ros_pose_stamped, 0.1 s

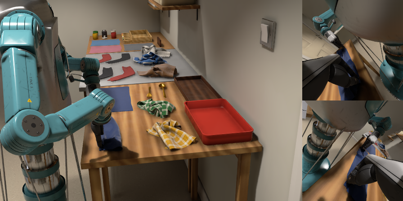R 244 -158 24, 0 0 -100, 0 100 0, 0, tips 14 42 125, 16 53 126, 6 45 63. L 232 82 25, 0 1 -100, -9 100 1, 0, tips 12 -39 125, 16 -52 126, 6 -45 63. Base. Camera 240 -1253 603, 17 92 -37, 98 -19 -3
right_pose: {position: {x: 0.2437, y: -0.1585, z: 0.0244}, orientation: {x: 0.002, y: -1.000, z: 0.000, w: 0.001}}
right_gripper: {position: 0.0000}
right_thumb: {thumb_x: 0.0145, thumb_y: 0.0415, thumb_z: 0.1255}
right_index: {index_x: 0.0163, index_y: 0.0534, index_z: 0.1261}
right_middle: {middle_x: 0.0062, middle_y: 0.0447, middle_z: 0.0626}
left_pose: {position: {x: 0.2318, y: 0.0824, z: 0.0248}, orientation: {x: -0.045, y: 0.999, z: 0.003, w: 0.001}}
left_gripper: {position: 0.0000}
left_thumb: {thumb_x: 0.0124, thumb_y: -0.0389, thumb_z: 0.1249}
left_index: {index_x: 0.0165, index_y: -0.0520, index_z: 0.1257}
left_middle: {middle_x: 0.0062, middle_y: -0.0446, middle_z: 0.0631}
base: {forward: 0.0000, left: 0.0000, turn_left: 0.000}

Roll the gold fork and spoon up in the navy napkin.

right_pose: {position: {x: 0.2434, y: -0.1595, z: 0.0244}, orientation: {x: 0.002, y: -1.000, z: 0.000, w: 0.009}}
right_gripper: {position: 0.0002}
right_thumb: {thumb_x: 0.0155, thumb_y: 0.0542, thumb_z: 0.1214}
right_index: {index_x: 0.0182, index_y: 0.0388, index_z: 0.1212}
right_middle: {middle_x: 0.0062, middle_y: 0.0447, middle_z: 0.0625}
left_pose: {position: {x: 0.2326, y: 0.0854, z: 0.0248}, orientation: {x: -0.041, y: 0.999, z: 0.003, w: -0.004}}
left_gripper: {position: 0.0001}
left_thumb: {thumb_x: 0.0172, thumb_y: -0.0618, thumb_z: 0.1165}
left_index: {index_x: 0.0203, index_y: -0.0294, index_z: 0.1161}
left_middle: {middle_x: 0.0062, middle_y: -0.0446, middle_z: 0.0629}
base: {forward: 0.0000, left: 0.0001, turn_left: 0.000}
